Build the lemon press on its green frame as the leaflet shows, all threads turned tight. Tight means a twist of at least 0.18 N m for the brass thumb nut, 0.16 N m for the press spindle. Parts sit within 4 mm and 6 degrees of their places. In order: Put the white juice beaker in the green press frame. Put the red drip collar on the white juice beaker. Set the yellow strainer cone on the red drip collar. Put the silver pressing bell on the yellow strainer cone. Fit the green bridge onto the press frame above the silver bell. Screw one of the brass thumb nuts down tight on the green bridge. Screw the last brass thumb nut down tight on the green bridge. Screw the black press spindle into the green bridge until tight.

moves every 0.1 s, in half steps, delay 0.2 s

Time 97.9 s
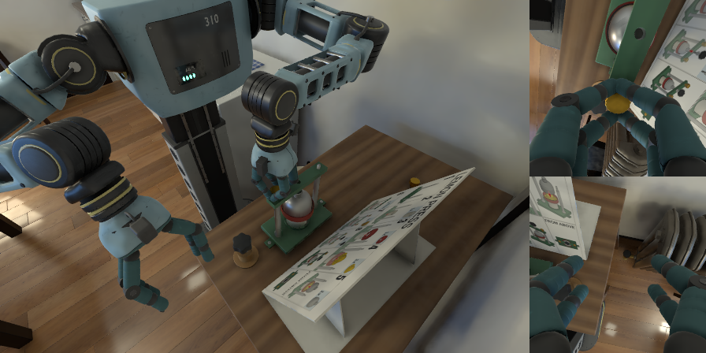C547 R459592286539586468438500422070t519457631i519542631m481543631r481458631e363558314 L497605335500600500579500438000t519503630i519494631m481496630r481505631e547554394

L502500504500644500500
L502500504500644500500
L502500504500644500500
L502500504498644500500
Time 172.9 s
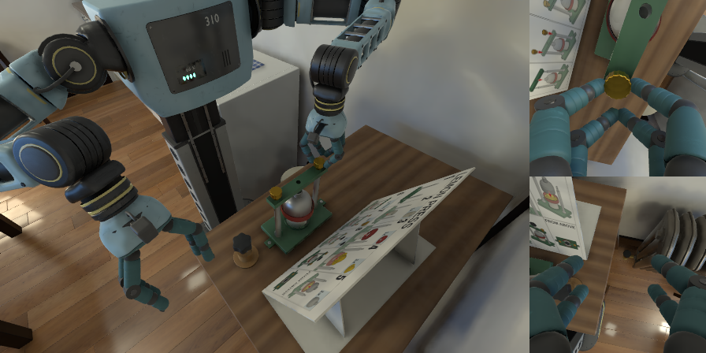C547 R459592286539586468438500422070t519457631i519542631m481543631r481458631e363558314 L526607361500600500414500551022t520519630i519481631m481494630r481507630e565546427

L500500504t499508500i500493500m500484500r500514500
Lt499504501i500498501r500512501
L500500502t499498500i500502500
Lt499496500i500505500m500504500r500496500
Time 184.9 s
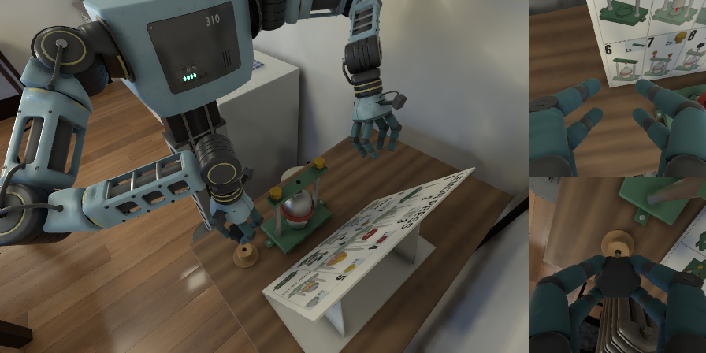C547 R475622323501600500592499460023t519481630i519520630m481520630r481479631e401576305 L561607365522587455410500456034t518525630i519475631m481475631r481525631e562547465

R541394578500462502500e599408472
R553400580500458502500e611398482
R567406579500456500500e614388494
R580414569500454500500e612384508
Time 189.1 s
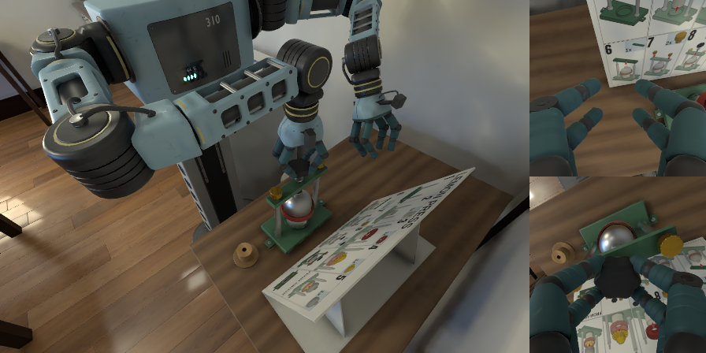C547 R510599346500600500596500528023t519481630i519519630m481520630r481479630e445549307 L561607366522587455410500456034t518525630i519475631m481475631r481525631e562547465

hold
Ri501481492m501479491r501523490
Ri501481492m501479491r501523490
R498504500500524500500i501481493m501479491r501523490
R498504500500568498500
R498504500500608498500
R500504500502632498500i501481492m501479491r501523490
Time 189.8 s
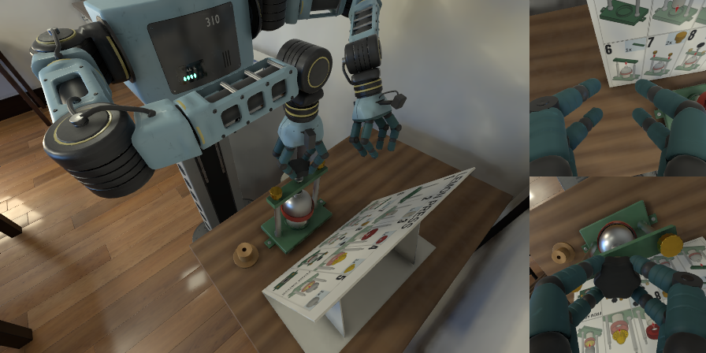C547 R510599346500600500597500526023t519480630i519519630m481520630r481479630e445549307 L561607366522587455410500456034t518525630i519475631m481475631r481525631e562547464

R500504500502642500500i501481492m501479491r501523490
R498504500502644500500i501481492m501479491r501523490
R498504500500644500500i501481493m501479491r501523491
R498504500500644500500i501481493m501479491r501523491
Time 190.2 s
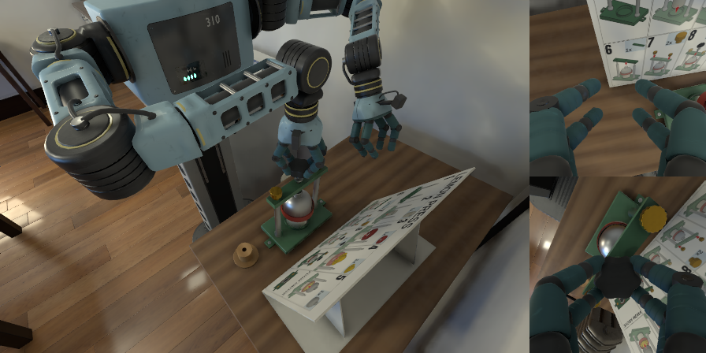C547 R511599346500600500592500462023t519480630i519519630m481520630r481479630e445550307 L561607366522587455410500456034t518525630i519475631m481475631r481525631e562547464

R498504500500646500500i501481492m501478491r501523490e502516504
R498504500500646498500i501481492m501478491r501523490
R498504500500646498500i501481492m501478491r501523490
R498504500500644498500i501481492m501478491r501523490
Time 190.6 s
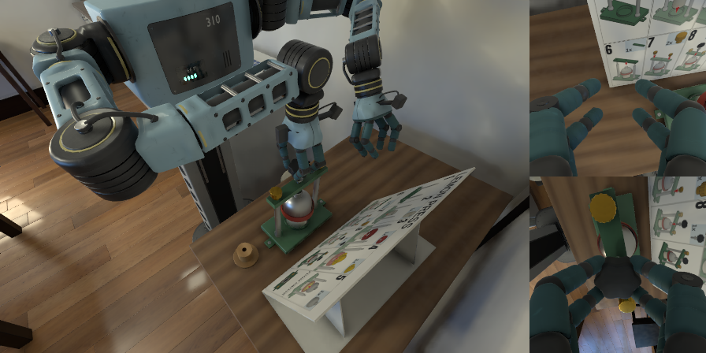C547 R511599346500600500536500407023t519481630i519519630m481520630r481479630e445551308 L561607366522587455410500456034t518525630i519475631m481475631r481525631e562547465

R498504500500644500500i501481493m501478491r501522491
R498504502500646500500i501481493m501478491r501522491
R498504502500646500500i501481492m501478491r501522490e502522506
R498504502500646498500i501481492m501478491r501523490
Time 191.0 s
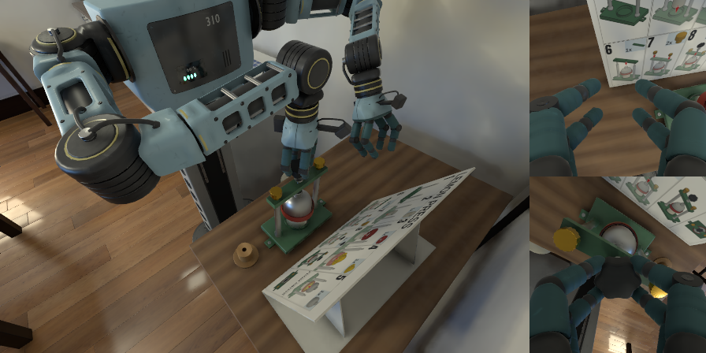C547 R511599346500600500457500410023t519481630i519519630m481520630r481479630e445553308 L561607366522587455410500456034t518525630i519475631m481475631r481525631e562547464

R498504502500644498500i501481492m501478491r501522490
R498504502500644498500i501481492m501478491r501522491e500508502
R498504502502644500500i501480492m501478491r501522491e498496498
R498504502502646500500i501480492m501478491r501522491
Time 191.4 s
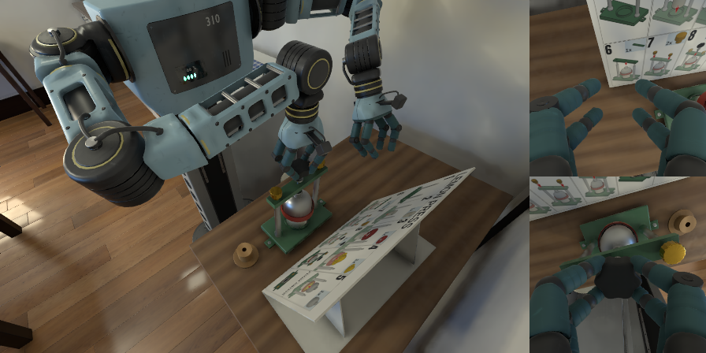C547 R511600346500600500405500469023t519481630i519520630m481520630r481480630e445556309 L561607365522587455410500456034t518525630i519475631m481475631r481525631e562547465

R500504502500646500500i501480492m501478491r501522491
R500506502500646500500i501480492m501478491r501522491
R500506502500644500500i501480492m501478491r501522491
R500504502500644498500i501480492m501478491r501522491e502496500
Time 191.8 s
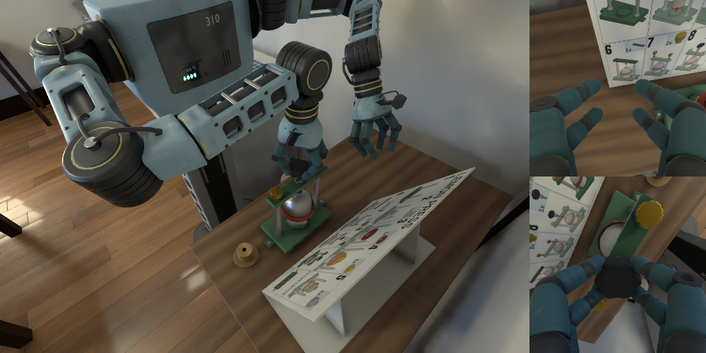C547 R510600346500600500412500548023t519481630i519520630m481520630r481480630e445556308 L561607365522587455410500456034t518525630i519475631m481475631r481525631e562546465

R500504502500644500500i501481492m501478491r501522491
R500506502500646500500i501481493m501478491r501522491
R500506502500646500500i501481493m501478491r501522491
R500506500500646500500i501481493m501478491r501522491
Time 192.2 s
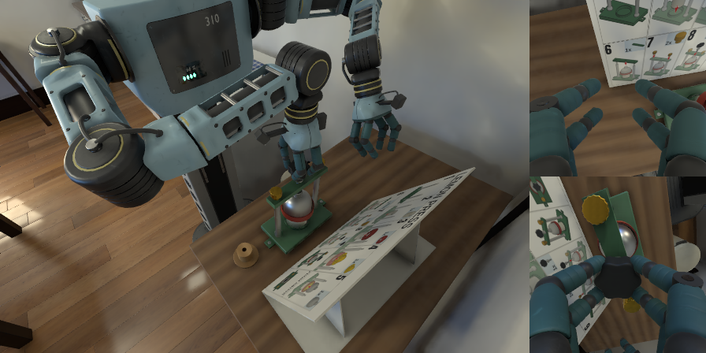C547 R510600346500600500474500597023t519481630i519520630m481520630r481479630e445556309 L561607365522587455410500456034t518525630i519475631m481475631r481525631e562547464

R500506500500620500500t500506498i501490497m501489496r501512496
R500506500500578500500t499500500i500501500m500501500r500501500
Rt500498500i500502500m500502500r500498500
R500504500t500496500i500504500m500504500r500496500
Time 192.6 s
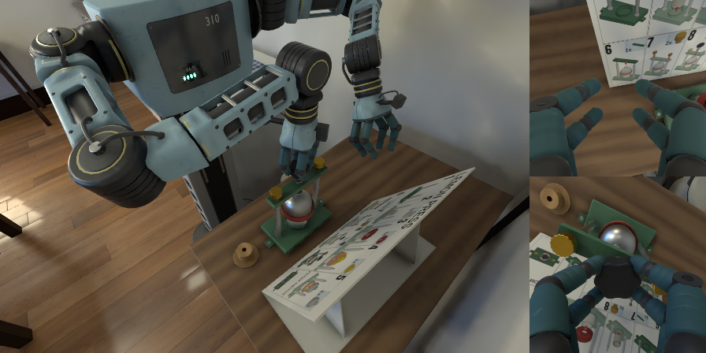C547 R510600346500600500550500586023t519480630i519520630m481520630r481479630e445558309 L561607366522587455410500456034t518525630i519475631m481475631r481525631e562547464

Rt500493500i500508500m500507500r500493500
Rt500492501i500509501m500508501r500492501
Rt500492501i500507501m500505501r500495501
Rt500497501i500503501
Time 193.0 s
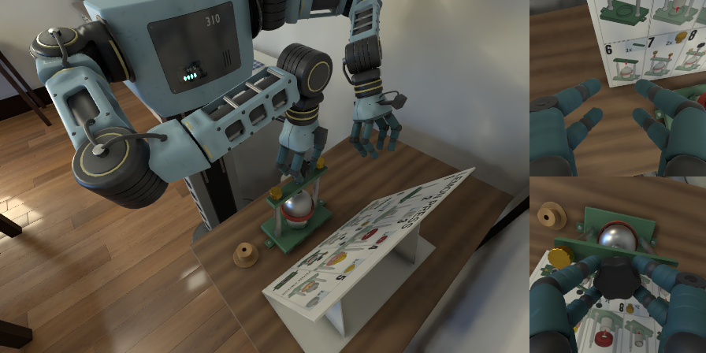C547 R511601346500600500564500577033t519475630i519524630m481525630r481475630e445559309 L561607365522587455410500456034t518525630i519475631m481475631r481525631e562547464

hold
hold
hold
R498500500500456500500
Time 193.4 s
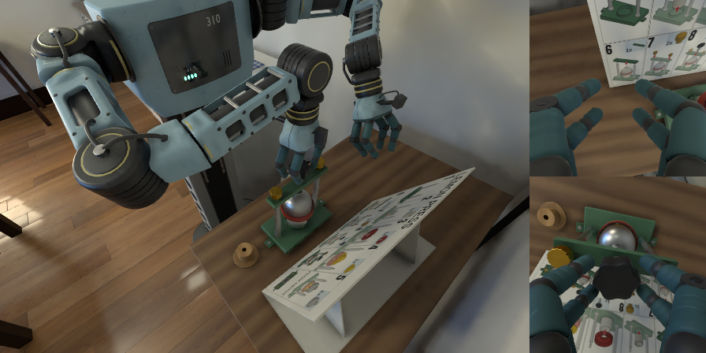C547 R511601346500600500564500577045t519469631i519530631m481530631r481470631e445559309 L561607366522587455410500456034t518525630i519475631m481475631r481525631e562547465

R498500500500410500500
R496500500500374500500
R496498500500362500500
R496498500500358500500
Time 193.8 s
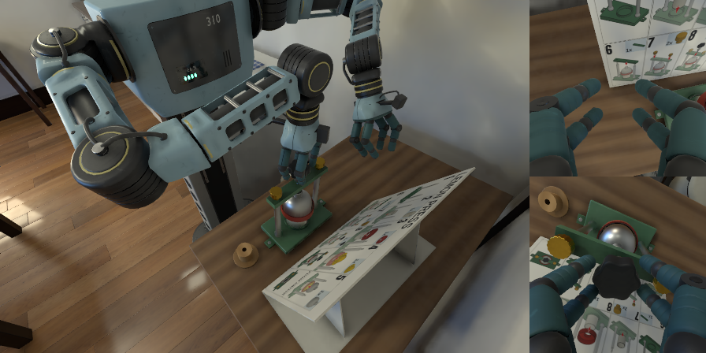C547 R511601346500600500539500592045t519470631i519530631m481530631r481470631e445558309 L561607365522587455410500456034t518525630i519475631m481475631r481525631e562547465

R498498500500358500500
R496500500500356500500
R496500502500356500500
R496500500500356500500
